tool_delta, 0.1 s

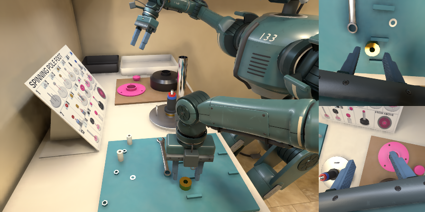R -96 211 876, -42 86 -28, -56 0 83, 71. L 73 422 347, -1 100 -1, 100 1 -3, 47. Base. Camera 477, 0 52 86, 100 0 0

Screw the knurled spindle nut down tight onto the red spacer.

R500500500 L500500507500500500500
